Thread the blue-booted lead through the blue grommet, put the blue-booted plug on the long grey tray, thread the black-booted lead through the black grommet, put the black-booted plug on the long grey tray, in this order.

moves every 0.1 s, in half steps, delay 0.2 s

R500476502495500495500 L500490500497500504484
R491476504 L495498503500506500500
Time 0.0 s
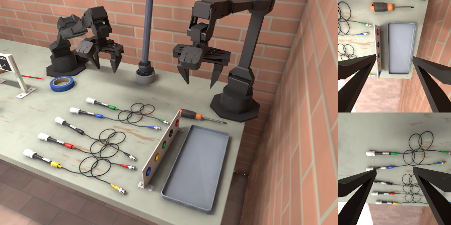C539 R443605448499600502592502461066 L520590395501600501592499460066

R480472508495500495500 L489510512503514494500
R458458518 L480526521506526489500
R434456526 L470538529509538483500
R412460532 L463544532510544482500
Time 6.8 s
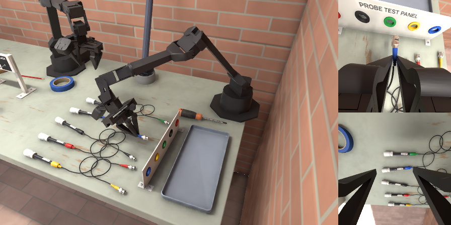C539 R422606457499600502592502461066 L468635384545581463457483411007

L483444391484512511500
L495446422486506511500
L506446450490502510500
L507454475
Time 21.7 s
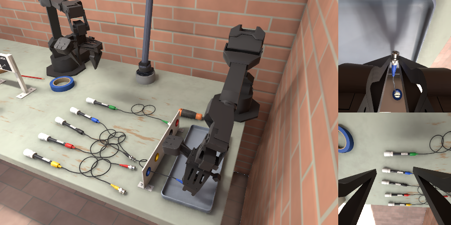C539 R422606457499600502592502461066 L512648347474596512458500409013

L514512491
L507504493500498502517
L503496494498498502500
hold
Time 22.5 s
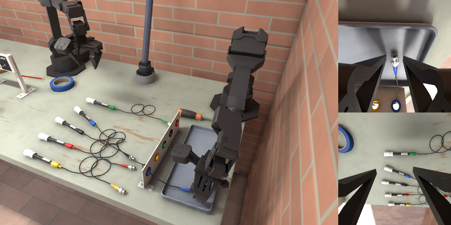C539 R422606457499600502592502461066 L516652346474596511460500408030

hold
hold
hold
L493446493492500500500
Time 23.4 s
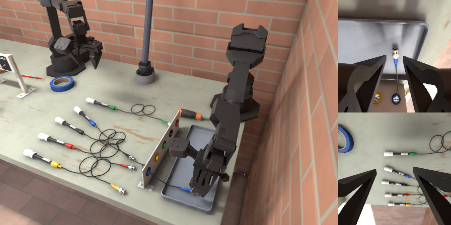C539 R422606457499600502592502461066 L513642347480598508460499408030

L383388548466516463500
L386408551469514461500
L395430557469514459500
L403458561469514459500
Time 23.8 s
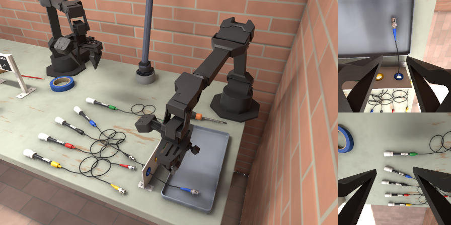C539 R422606457499600502592502461066 L496628355502600495452496412050

L410482566469514459500
L411492568469514459500
L413498571471512462500
L417500571472512464500
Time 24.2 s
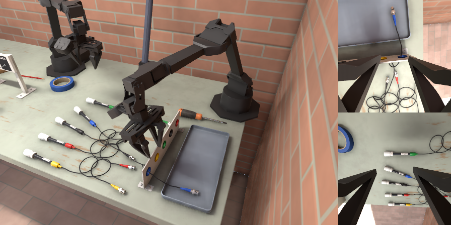C539 R422606457499600502592502461066 L482626366524595480445497417050

L427498563476510469500
L439494551478508475500
L457490534483506482500
L470486519488504489500
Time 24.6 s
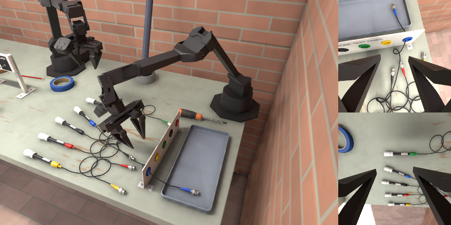C539 R422606457499600502592502461066 L471629377541585468439499421050

L480484508491502496500
hold
hold
hold
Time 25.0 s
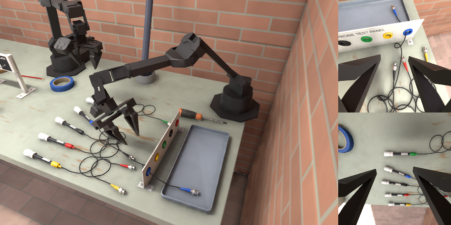C539 R422606457499600502592502461066 L468630380546581463438500422050

L489502506497500504469
L485524513
L480550521
L475564526498500502500
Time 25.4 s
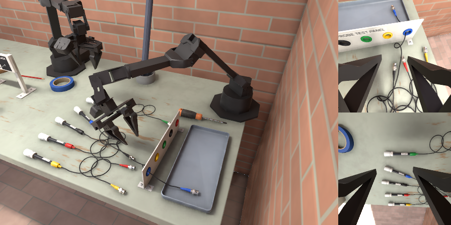C539 R422606457499600502592502461066 L467632380546581463438499421037

L471564525497502504500
L470556521
L473540515
L480526510497500504500
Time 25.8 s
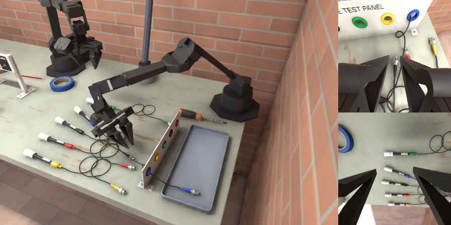C539 R422606457499600502592502461066 L464643383546581463438499422019

L483508505
L483496503
L485488501
hold
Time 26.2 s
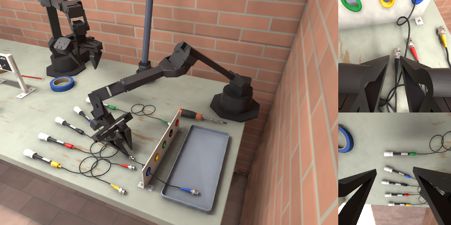C539 R422606457499600502592502461066 L463649384547580463438500421019

hold
hold
hold
L483478505497510507500
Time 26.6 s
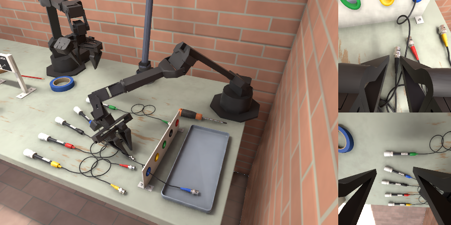C539 R422606457499600502592502461066 L463649384547580463438500421019

L478478506497518507500
L478496510497522504500
L480506510498520502500
L480500506497512504500
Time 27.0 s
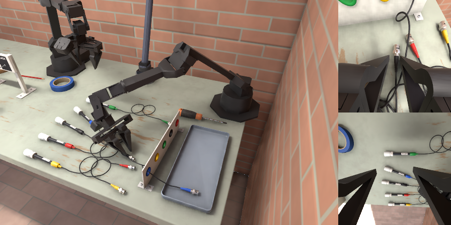C539 R422606457499600502592502461066 L462652385545580460434500425019

L483494503497506506481
hold
hold
hold
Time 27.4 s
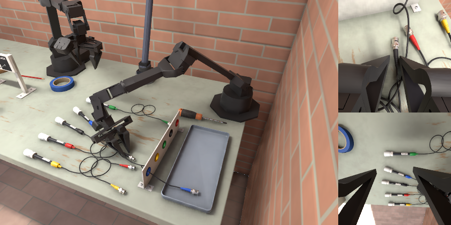C539 R422606457499600502592502461066 L460654386542580458430499428008

hold
hold
hold
hold
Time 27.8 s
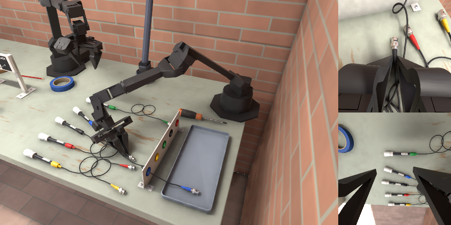C539 R422606457499600502592502461066 L460654386542580458430499428007

hold
hold
hold
hold
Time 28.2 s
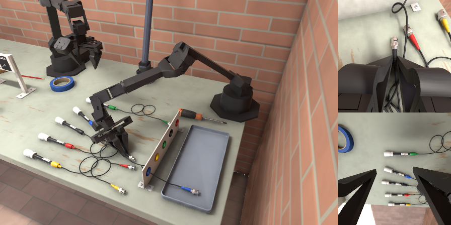C539 R422606457499600502592502461066 L460654386542580458430499428007

hold
hold
hold
hold
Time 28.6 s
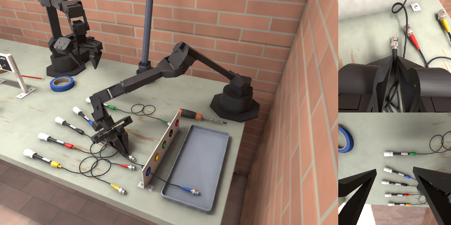C539 R422606457499600502592502461066 L460654386542580458430499428007

hold
hold
hold
hold
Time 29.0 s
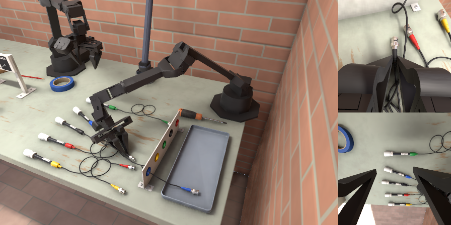C539 R422606457499600502592502461066 L460654386542580458430499428007

hold
hold
hold
hold
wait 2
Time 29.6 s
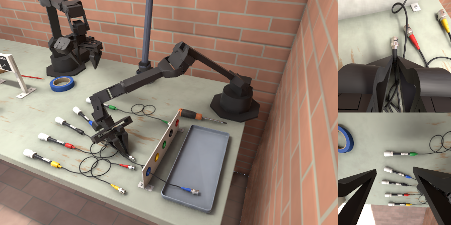C539 R422606457499600502592502461066 L460654386542580458430499428007

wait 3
L491454502497498507500
L495424507496494511500
L508402520498486512500
L524384535498480512500
L544388555498474510500
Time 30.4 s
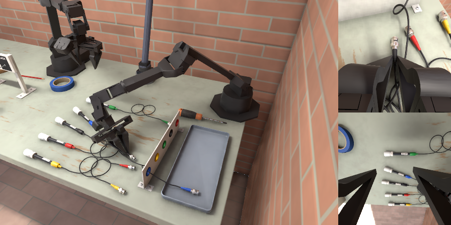C539 R422606457499600502592502461066 L461650386543581459432499426007

L562398571500470508500
L570406581500468508500
L575410584500466508500
L573418575500470508500
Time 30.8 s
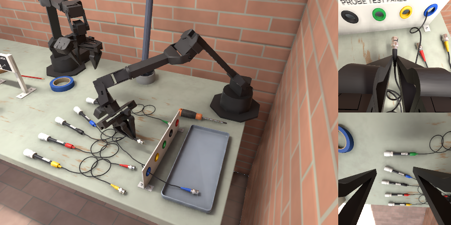C539 R422606457499600502592502461066 L470639395548581467445498416007

L567428562500474508500
L554444535
L538458512
L523468498
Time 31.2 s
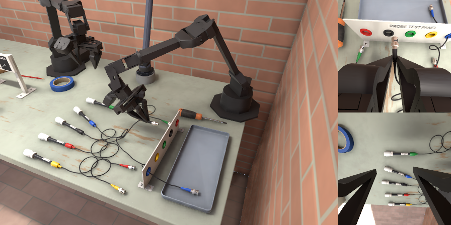C539 R422606457499600502592502461066 L481631405551582476459499409007

hold
hold
L503474494
hold
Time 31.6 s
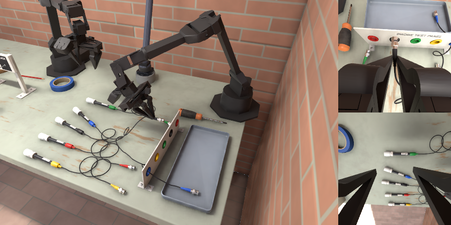C539 R422606457499600502592502461066 L484630406552582476459499409007

hold
L501474494
L501484494497498506500
L503500494497498504500
L505516495498500502500
L507530493
L508540491498502500500
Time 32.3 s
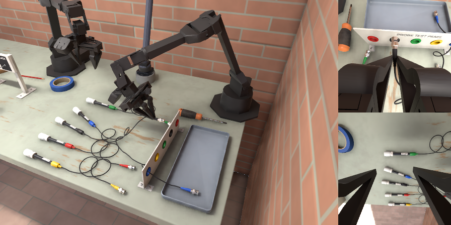C539 R422606457499600502592502461066 L484631406552582476459499409007

L508542491500502502500
L510538490500502502500
L510532490500502502500
L510518490
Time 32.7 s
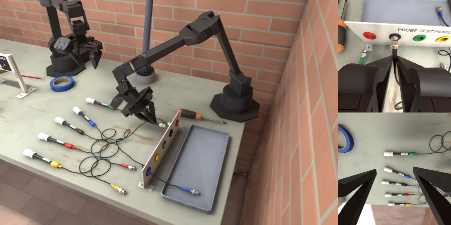C539 R422606457499600502592502461066 L485638405551582475457499410007

L506498491497500506500
L504484491
hold
hold
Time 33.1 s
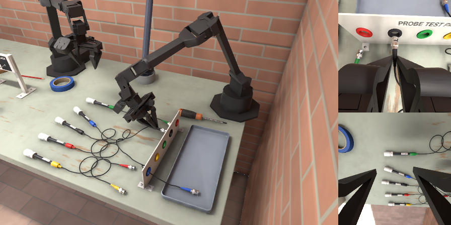C539 R422606457499600502592502461066 L486642405551582475456500410007

hold
L500476492
L502478490497500506500
L506478489
L511478488497502506500
L515476485
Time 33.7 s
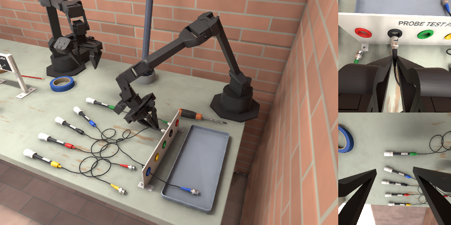C539 R422606457499600502592502461066 L487642404551582475456500410007

L520476483
L524476480497500506500
L529476479
L529478479
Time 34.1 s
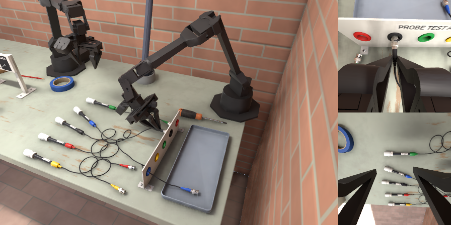C539 R422606457499600502592502461066 L489642403551582474455500411007

L528478481
L521478484
hold
L506478491
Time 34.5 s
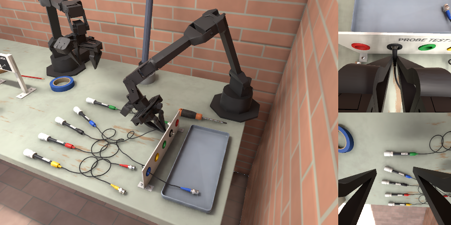C539 R422606457499600502592502461066 L494642401551582474455500410007

hold
hold
hold
hold
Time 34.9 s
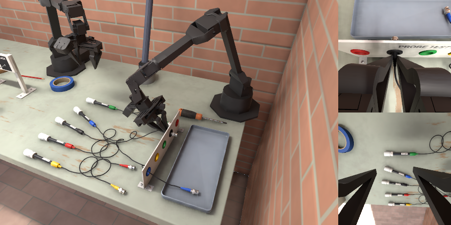C539 R422606457499600502592502461066 L495642401551582474455500410007

hold
hold
hold
L499478494497500506513
hold
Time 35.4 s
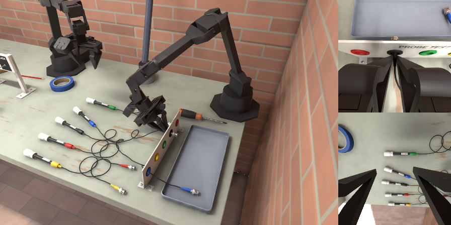C539 R422606457499600502592502461066 L495642401551582474455500410007

hold
hold
L497476493
L491466494500500512500
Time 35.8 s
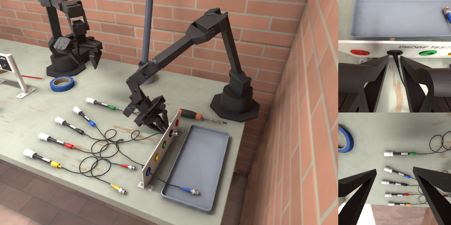C539 R422606457499600502592502461066 L495642401551582474455500411020

L482450497502498521500
L484434497508498532500
L493422497513498539520
L503414493516498546500
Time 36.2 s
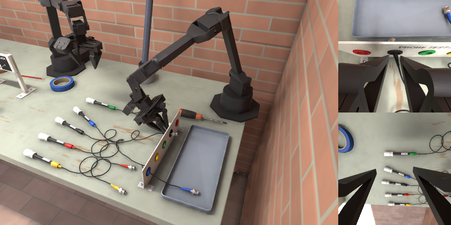C539 R422606457499600502592502461066 L494640401547585476455500410020

L516416491515496548500
L525432487517496548500
L532450482517496548500
L539470479517496548500
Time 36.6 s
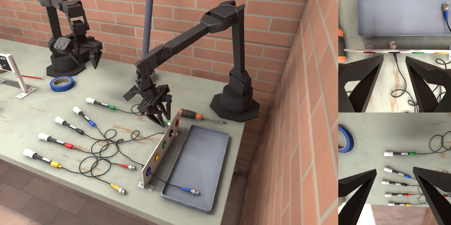C539 R422606457499600502592502461066 L496630401527595486456499410040

L541484477517494548500
L536496481517494548500
L527508485517494548500
L516514489514496545500
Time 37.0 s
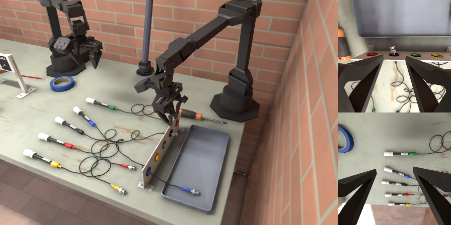C539 R422606457499600502592502461066 L502629398504600497458500409040

L510516492511496539500
L503512494508496530500
L501508496506496522500
L498502498503496515500
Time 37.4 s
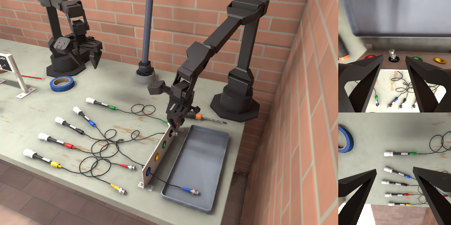C539 R422606457499600502592502461066 L504633396485599506459499409040

L498498498502498511500
hold
hold
L498500500499492506490
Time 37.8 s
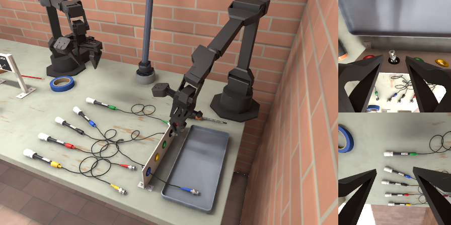C539 R422606457499600502592502461066 L504635397479597509460500408040

L495510503500484510500
L490526508504478513500
L488536510505474515500
L486536509506478513500
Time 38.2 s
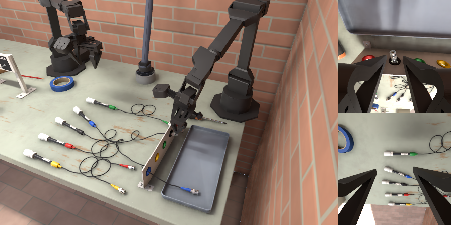C539 R422606457499600502592502461066 L504637398476597509465500406030

L489532506
L491520502501492506500
L494510501
L494502501499498504500
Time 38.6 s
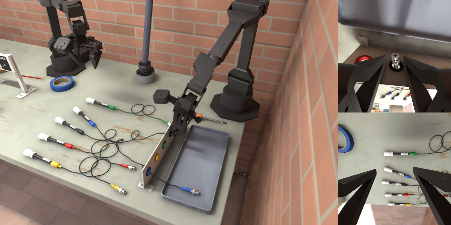C539 R422606457499600502592502461066 L502643399470595509473501404030

hold
hold
L496496501500500502470
hold
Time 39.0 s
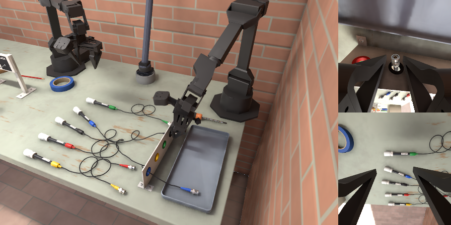C539 R422606457499600502592502461066 L502644399469595509474500403030

L498496500
hold
hold
hold
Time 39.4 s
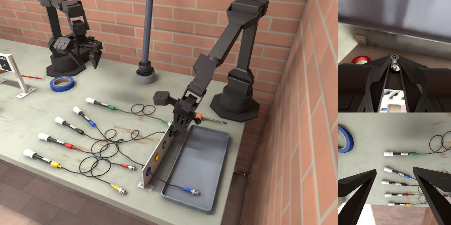C539 R422606457499600502592502461066 L502644399469595508475500403013

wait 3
L507488495499504504500
L517480487499506506500
L532476480498508510500
L546476472500508510500
L561488467500508510500
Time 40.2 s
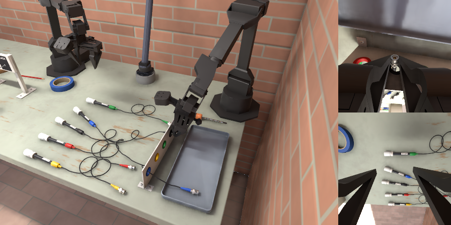C539 R422606457499600502592502461066 L504643398468594510471501404013

L572502465502506509500
L581508463502506509500
L585510463502506509500
L583510459500506508500
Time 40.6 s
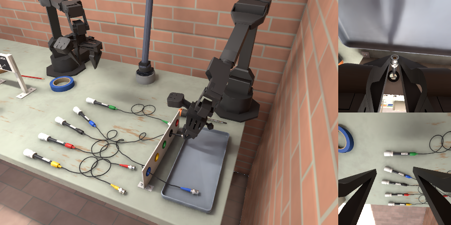C539 R422606457499600502592502461066 L514643393465593513466500406013

L579512458500506508500
L572522465500504508500
L562532473501504506500
L544532482
